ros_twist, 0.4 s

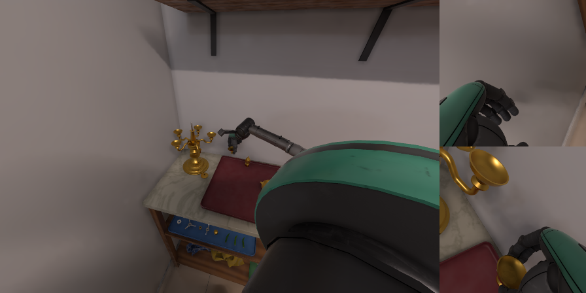R 468 -585 129, -1 -2 -100, 83 -55 1, 28, tips 15 25 123, 24 69 125, 6 66 124, -10 43 56, -22 42 51. L 268 230 -13, -3 4 -100, -100 5 3, 39, tips 15 -20 124, 21 -74 125, 4 -74 126, -12 -75 122, -28 -76 109. Base. Head -46 34. Camera 71 -64 604, 57 -59 -57, -72 -70 1

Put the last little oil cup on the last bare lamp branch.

right_twist: {linear: {x: 0.034, y: 0.179, z: 0.115}, angular: {x: 0.02, y: -0.01, z: 0.08}}
right_gripper: {position: 0.011}
right_thumb: {thumb_x: 0.000, thumb_y: 0.004, thumb_z: 0.000}
right_index: {index_x: 0.000, index_y: -0.004, index_z: 0.001}
right_middle: {middle_x: 0.000, middle_y: -0.004, middle_z: 0.001}
right_ring: {ring_x: 0.000, ring_y: 0.000, ring_z: 0.000}
right_little: {little_x: 0.000, little_y: 0.000, little_z: 0.000}
left_twist: {linear: {x: 0.000, y: 0.000, z: 0.000}, angular: {x: 0.00, y: 0.00, z: 0.00}}
left_gripper: {position: 0.039}
left_thumb: {thumb_x: 0.000, thumb_y: 0.000, thumb_z: 0.000}
left_index: {index_x: 0.000, index_y: 0.000, index_z: 0.000}
left_middle: {middle_x: 0.000, middle_y: 0.000, middle_z: 0.000}
left_ring: {ring_x: 0.000, ring_y: 0.000, ring_z: 0.000}
left_little: {little_x: 0.000, little_y: 0.000, little_z: 0.000}
cmd_vel: {linear: {x: 0.000, y: 0.000}, angular: {z: 0.000}}
head: {pan: 0.00, tilt: 0.00}
